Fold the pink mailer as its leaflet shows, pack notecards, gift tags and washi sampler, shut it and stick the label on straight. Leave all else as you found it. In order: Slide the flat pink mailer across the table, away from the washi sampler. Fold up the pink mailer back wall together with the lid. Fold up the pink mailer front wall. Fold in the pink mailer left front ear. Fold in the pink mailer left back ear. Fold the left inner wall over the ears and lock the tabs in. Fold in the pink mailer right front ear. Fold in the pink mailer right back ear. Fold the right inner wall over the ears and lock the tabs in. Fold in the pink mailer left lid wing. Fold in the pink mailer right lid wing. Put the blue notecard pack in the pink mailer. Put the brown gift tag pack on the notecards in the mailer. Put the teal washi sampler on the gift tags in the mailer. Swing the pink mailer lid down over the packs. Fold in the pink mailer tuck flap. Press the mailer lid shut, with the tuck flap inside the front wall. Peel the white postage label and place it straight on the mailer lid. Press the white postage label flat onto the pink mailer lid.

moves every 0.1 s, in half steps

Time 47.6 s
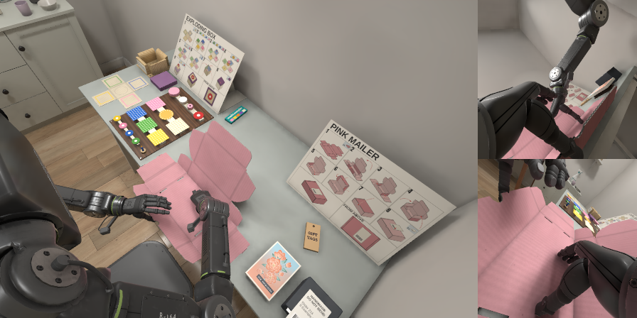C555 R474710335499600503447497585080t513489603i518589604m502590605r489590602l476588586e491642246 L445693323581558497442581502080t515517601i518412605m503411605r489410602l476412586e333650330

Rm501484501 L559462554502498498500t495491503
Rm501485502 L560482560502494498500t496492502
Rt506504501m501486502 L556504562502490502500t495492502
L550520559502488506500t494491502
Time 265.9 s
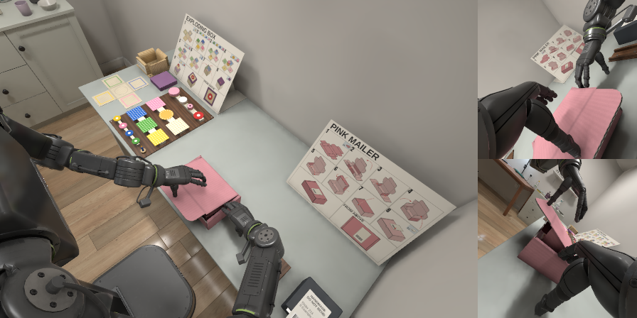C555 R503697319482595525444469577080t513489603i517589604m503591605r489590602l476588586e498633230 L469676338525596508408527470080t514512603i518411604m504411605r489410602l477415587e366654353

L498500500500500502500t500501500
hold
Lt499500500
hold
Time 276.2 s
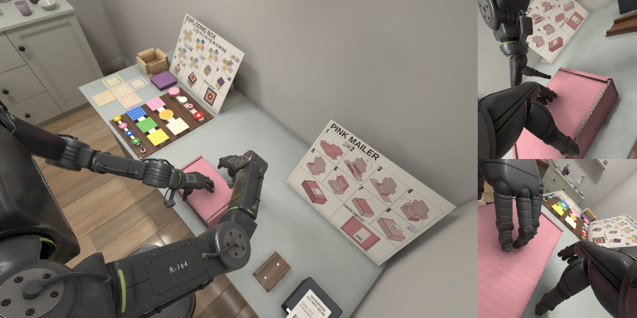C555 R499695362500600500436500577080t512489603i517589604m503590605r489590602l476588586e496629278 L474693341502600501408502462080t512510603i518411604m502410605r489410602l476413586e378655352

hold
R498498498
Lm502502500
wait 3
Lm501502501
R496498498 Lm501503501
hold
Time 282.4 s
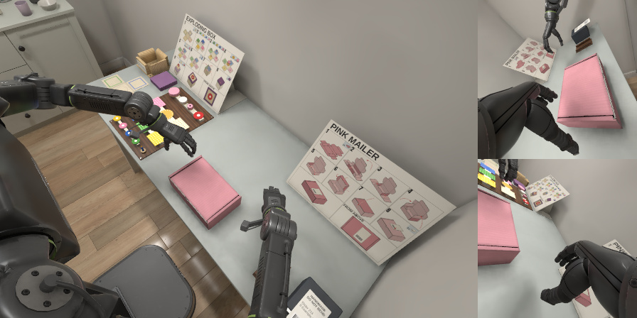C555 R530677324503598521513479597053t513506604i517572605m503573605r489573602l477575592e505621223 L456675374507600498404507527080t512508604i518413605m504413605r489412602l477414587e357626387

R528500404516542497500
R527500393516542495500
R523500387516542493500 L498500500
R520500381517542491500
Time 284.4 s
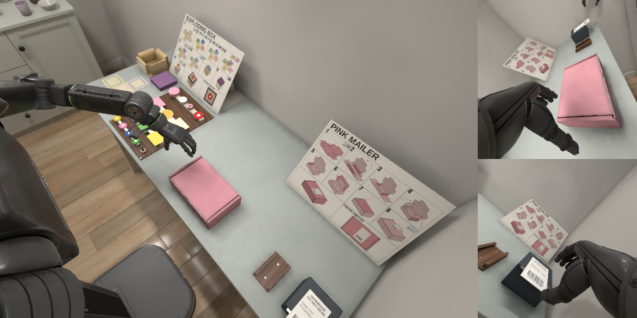C555 R538677236541583538561444556053t513506604i517572605m503573605r489573602l477575592e453613177 L456675374507600498404507527080t512508604i518413605m504413605r489412602l477414587e357626387

hold
hold
hold
L498498498
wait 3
R498518498509500489500t500505500i500495500m500496500r500496500l500497500
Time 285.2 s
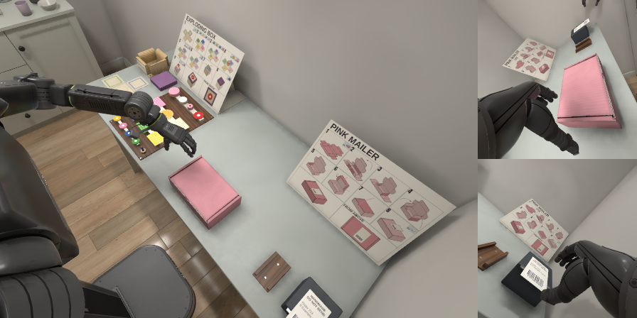C555 R538677236541583538561444556053t513506604i517572605m503573605r489573602l477575592e453613177 L456675374507600498404507527080t512508604i518413605m504413605r489412602l477414587e357626387

R496536498519500477500t500506500m500490500r500490500l500491500
R496550498528500470500i500495500m500490500r500490500l500490500
R494552500530500468500t500505500i500495500m500495500r500495500l500497499
R496548504530500468500t500504500i500495500m500497500r500497500l500498500
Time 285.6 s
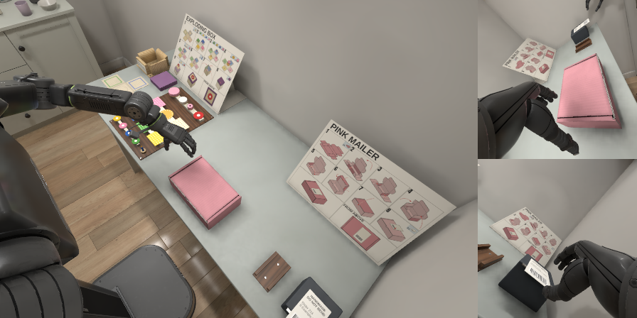C555 R539685236554568549550427546039t513513604i517566605m503563605r489564602l477566592e449626184 L455675374507600498404507527080t512508604i518413605m504413605r489412602l477414587e357626387

R499544508528502466500t500504500
R507540514528502466500i500499500m500499500
R515538521528500470500t501514498i500493499m500496499
R522530527519500479500t500503500i500499500m500499500
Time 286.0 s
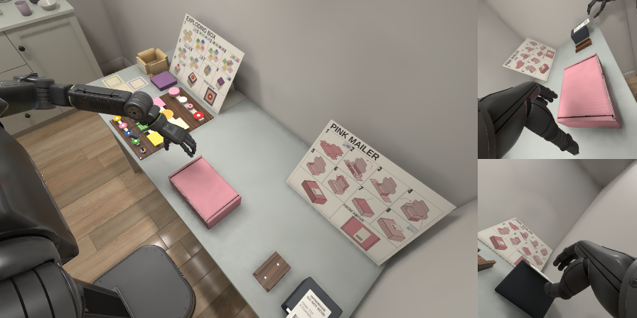C555 R541691239565547559535412532027t513521604i517560605m503561605r489563602l477565592e452640196 L455675374507600498404507527080t512508604i518413605m504413605r489412602l477414587e357626387

R526520530511500489500t500512498i500493499m500497499
R530510530t499494501i500503501m500502501
R528504526
R519500517
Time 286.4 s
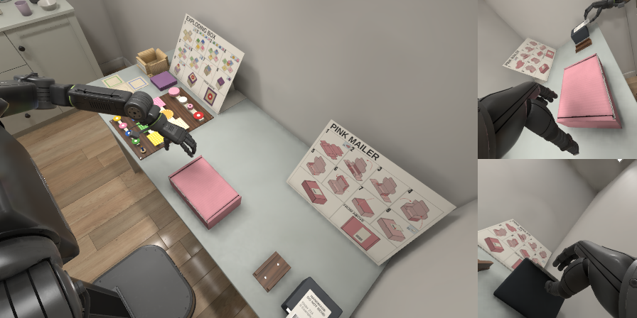C555 R546693244567543561532410529030t513519604i517561606m503562605r489562602l477565592e458644204 L456675374507600498404507527080t512508604i518413605m504413605r489412602l477414587e357626387

Rm500501500
R502498502
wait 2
Rt500503500i500496500m500497500r500497500l500499500
Rt500505500i500494500m500495500r500495500l500497500
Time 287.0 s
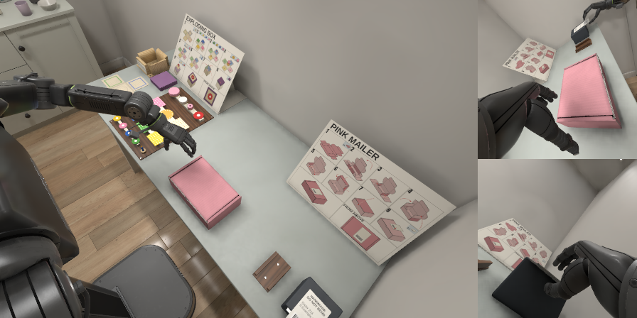C555 R546693244567544560533410529032t512517604i517562606m503562605r489562602l477565592e459645204 L455675374507600498404507527080t512508604i518413605m504413605r489412602l477414587e357626387

Rt500505500i500494500m500495500r500495500
Rt500505500i500494500m500495500r500495500l500496500
Rt500504500i500494500m500495500r500495500l499497500
Rt500504500i500494500m500495500r500495500l499496500
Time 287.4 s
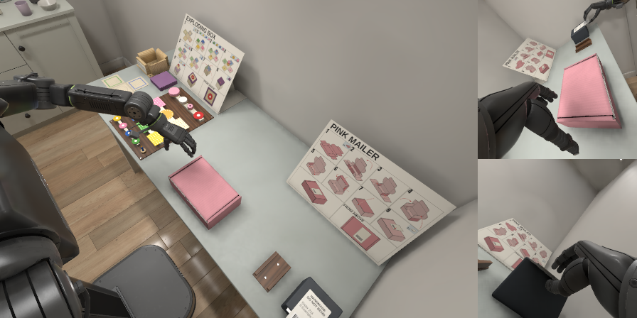C555 R546693244567544560533410529019t513523605i517554606m503555605r489556602l477561592e459645204 L456675374507600498404507527080t512508604i518413605m504413605r489412602l477414587e357626387

Rt500504500i500493500m500495500r500494500l500495500
Rt500504500i500493500m500495500r500494500l500495500
Rt500504500i500493500m500495500r500494500l500494500
Rt500505500i500493499m500495500r500494500l500494500
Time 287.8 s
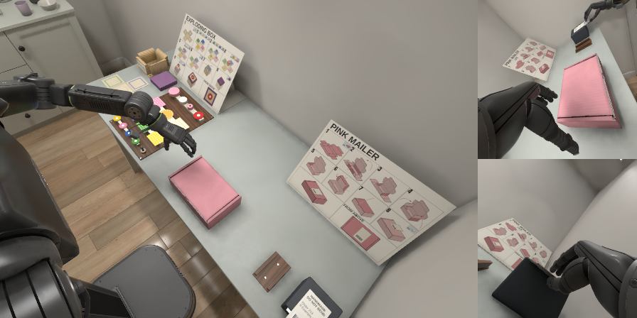C555 R546693244567544560533410529008t513527605i517546606m503549605r489549602l477555592e459645204 L456675374507600498404507527080t512508604i518413605m504413605r489412602l477414587e357626387

Rt500505500m500495500r500494500l500494500
Rt500505500m500495500r500495500l500494500
Rt500502500m500497500l500494500
Rt500506498i500495498m500499499r500495500l500491500
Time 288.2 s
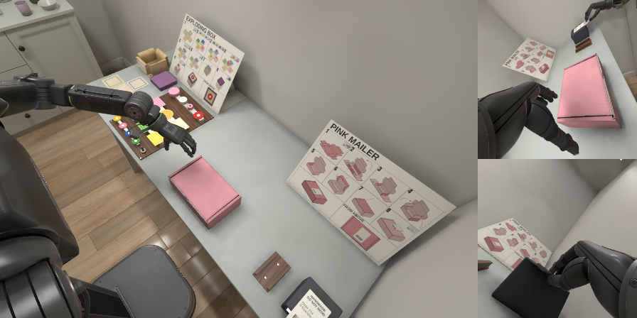C555 R546693244567544560533410529001t513531605i518543606m503544606r489543603l477548592e459645204 L455675374507600498404507527080t512508604i518413605m504413605r489412602l477414587e357626387

Rt501513495i499491497m500498498
R498500500t502518492i499489495m500497497r501496498
Rr501495497
Ri499488495m500497499r501494497
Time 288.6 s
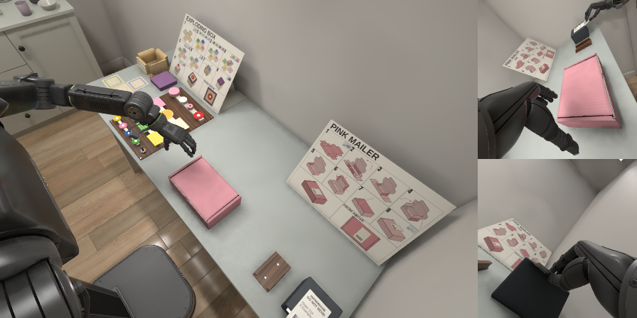C555 R547693244567544560532410529000t513533604i518542605m503543604r489542603l477541592e459645204 L455675374507600498404507527080t512508604i518413605m504413605r489412602l477414587e357626387

Rt502516494r501495498
hold
Rr502495498
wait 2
R492492495
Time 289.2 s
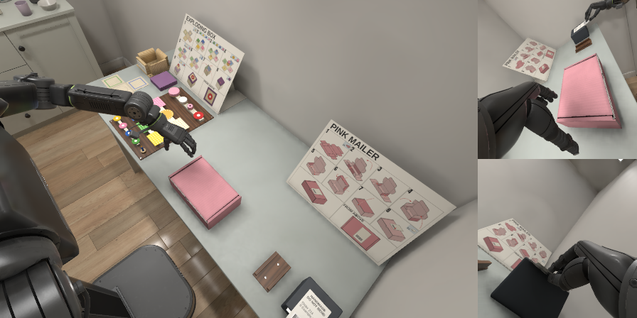C555 R547693244567543560532410529000t513532604i521542605m503543604r489541603l477540592e459645204 L455675374507600498404507527080t512508604i518413605m504413605r489412602l477414587e357626387

R485484489
R473470480i496488494
R462458470
R452444461
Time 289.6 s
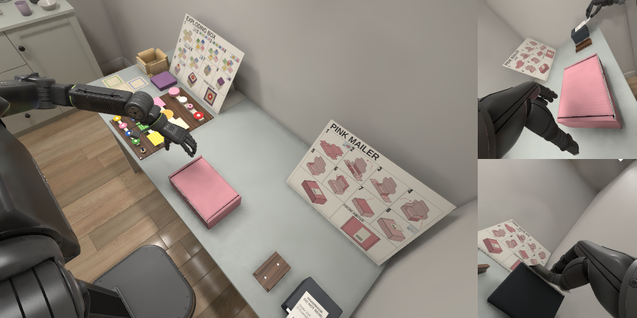C555 R544689242567544560533410529000t512533604i515541605m503542604r490539602l477540592e454642200 L456675374507600498404507527080t512508604i518413605m504413605r489412602l477414587e357626387

R447436455t503516493i502491496r500498499
R437430452502500498500
R425430455504500494500
R403440480513498485500t501515494i498489496
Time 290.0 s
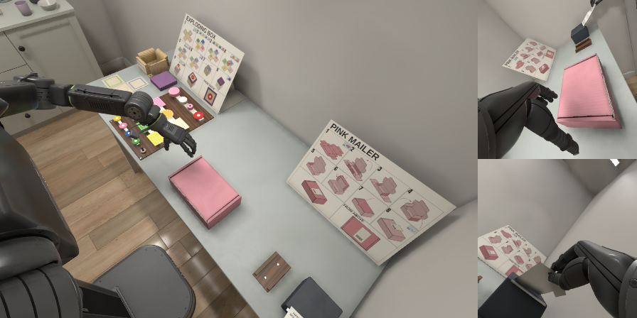C555 R534678234567544560533410529000t514533604i520541605m503543605r490537601l477540592e443634190 L456675374507600498404507527080t512508604i518413605m504413605r489412602l477414587e357626387

R391454505519498477500
R415472517517500479500
R451484513
Rt501516493m501496498
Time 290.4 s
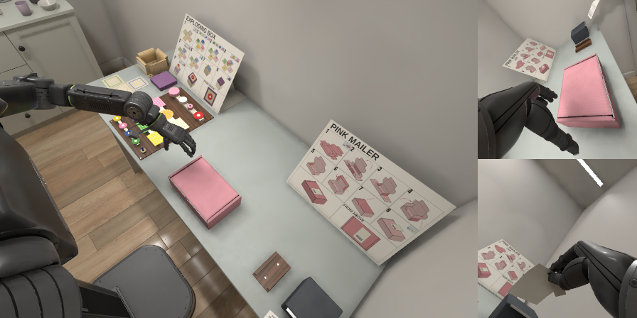C555 R520672235571532563523405522000t514533604i521540605m503544605r490537601l477540592e431633190 L455675374507600498404507527080t512508604i518413605m504413605r489412602l477414587e357626387

hold
hold
hold
hold
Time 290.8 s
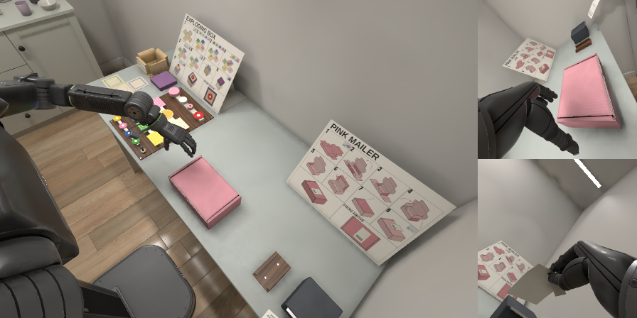C555 R519672235571531564523405521000t514533604i521540605m504544605r490537601l477540592e431633190 L456675374507600498404507527080t512508604i518413605m504413605r489412602l477414587e357626387

hold
R498500500i496490495
hold
hold
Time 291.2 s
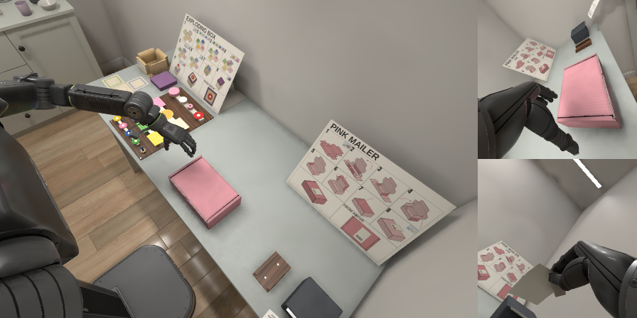C555 R519672235571531564523405521000t512533604i516540605m504543605r490537601l477540592e431633190 L455675374507600498404507527080t512508604i518413605m504413605r489412602l477414587e357626387

R498500500t504516494i500491497 B501504498
B502514493
B504529486
B506542480
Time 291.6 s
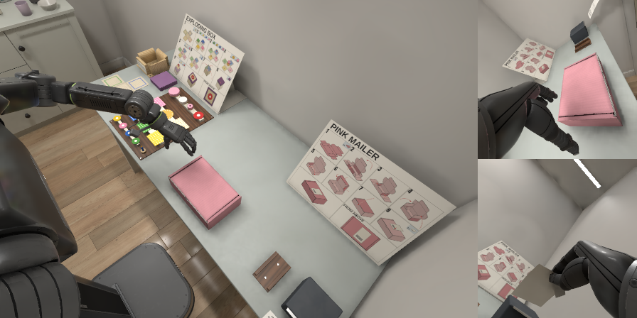C555 R516673236572531562523405520000t512533604i515540605m504543605r490537601l477540592e426633194 L455674376506600499404507529080t512508604i518413605m504413605r489412602l477414587e356626392

B507552475
B508557473
B508557473
B507550476
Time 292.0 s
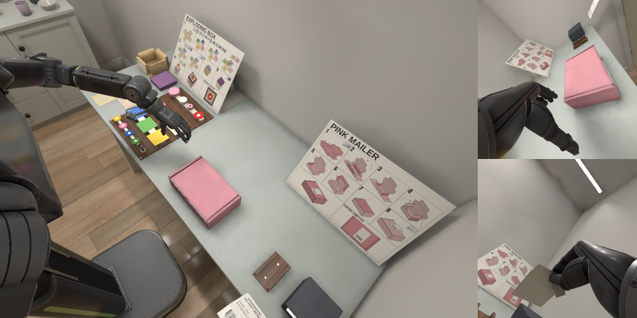C555 R499672248576531557524405519000t512533604i515540605m504543605r490537601l477540592e407633211 L449675392507600498407507536080t512508604i518413605m504413605r489412602l477414587e352626414

B505539481
B504526487
hold
hold
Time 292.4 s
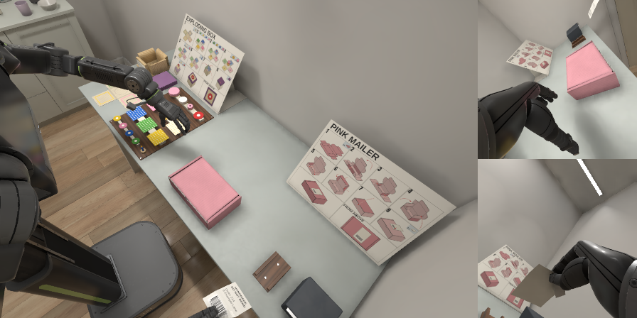C555 R492672254579531553525405518000t512533604i515540605m504543605r490537601l477540592e398633220 L447675400507600497408507539080t512508604i518413605m504413605r489412602l477414587e352626426

hold
hold
hold
hold
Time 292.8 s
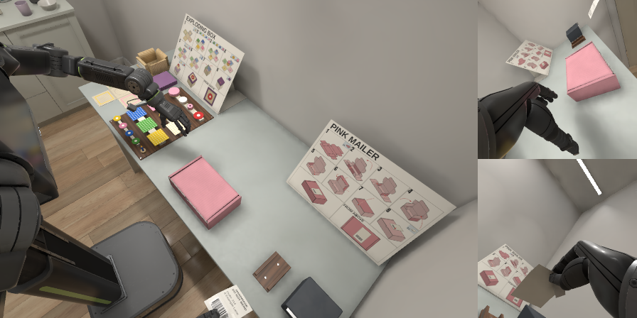C555 R492672253579531554525405517000t512533604i515540605m504543605r490537601l477540592e398633220 L448675398507600498408507539080t512508604i518413605m504413605r489412602l477414587e352626425

hold
hold
hold
R474500534502498498500 L503498486500498500500
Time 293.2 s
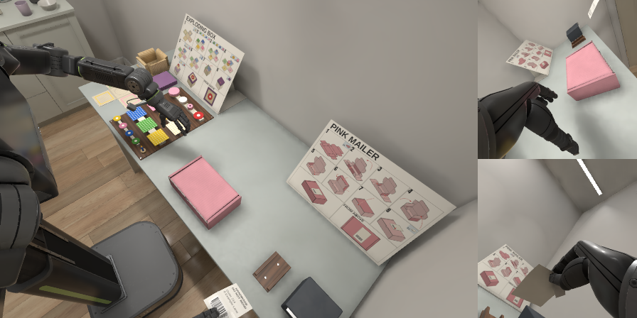C555 R492672253579531554525405518000t512533604i515540605m504543605r490537601l477540592e398633220 L447675399507600498408507539080t512508604i518413605m504413605r489412602l477414587e352626425

R447498571502496496500 L505498478
R427498604504494494500 L508500468500496500500
R423496613504494494500 L510500467500496500500
R426496618504492494500 L510500467500494500500
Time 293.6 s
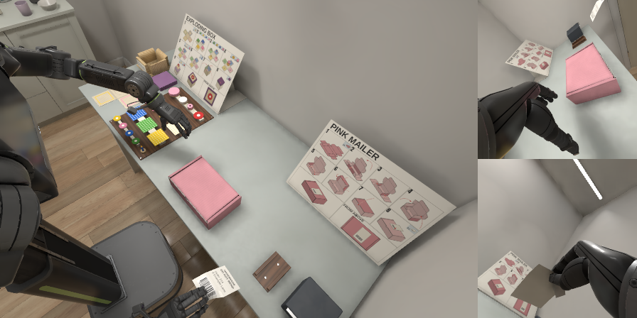C555 R483672267578528556523404516000t512533604i515540605m504543605r490537601l477540592e391635225 L449675395507600498408507538080t512508604i518413605m504413605r489412602l477414587e353629424

R432498618504492494500 L510498465
R438498622504492494500 L510498465500496500500
R442498625504492494500e484518533 L510498465500496500500
R450498629504492494500e502520524 L510500465500494500500
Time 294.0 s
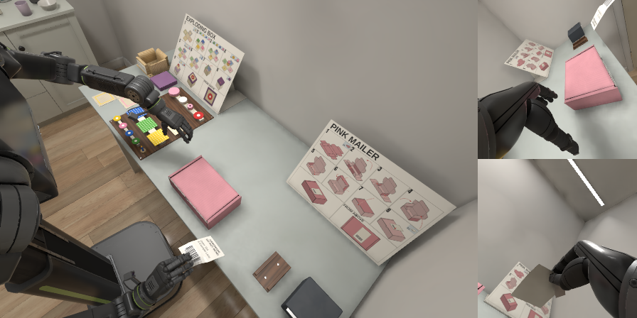C555 R472672287577524559519403515000t512533604i515540605m504543605r490537601l477540592e384637232 L451675389506600498407507535080t512508604i518413605m504413605r489412602l477414587e356632422

R458498630504492494500e517524519 L510500465
R468498630504492494500e529532524 L512500465500496500500
R477498633504492494500e538540530 L512498465500496498500
R491500634e554548536 L510498465500496498500
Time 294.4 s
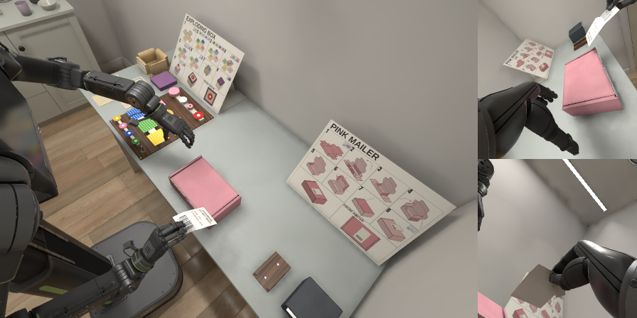C555 R465671309576520562516402513000t512533604i515540605m504543605r490537601l477540592e387642237 L453675383506600498406507532080t512508604i518413605m504413605r489412602l477414587e359635419

R507500635502492496500t504516493m500495497e563552544 L510498465500494500500
R530500628e577554551 L510500465
R548502619502494498500e585552558 L510500465500494500500
R560512598e587546556 L510500465
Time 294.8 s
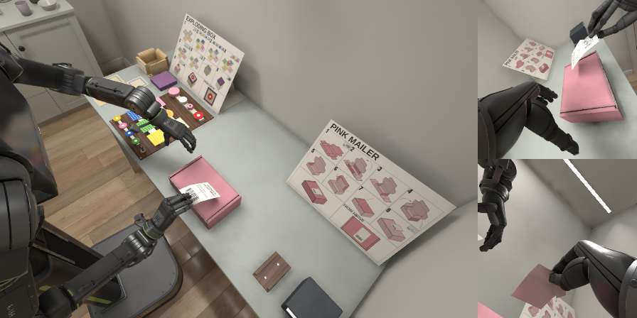C555 R469671331574518565513402511000t512533604i515540605m504543604r490537601l477540592e398651245 L455675378507600498405507530080t512508604i518413605m504413605r489412602l477414587e362638416

R559520574e575536553 L510498467500496500500
R541518543 L508498476
R521510519 L503498486
hold
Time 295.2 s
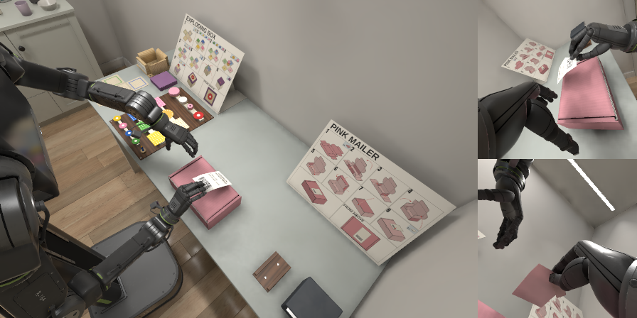C555 R477674341574517565513401511000t512533604i515540605m504543604r490537601l477540592e408656253 L457675374506600498404507528080t512508604i518413605m504413605r489412602l477414587e365640413

hold
hold
hold
hold
hold
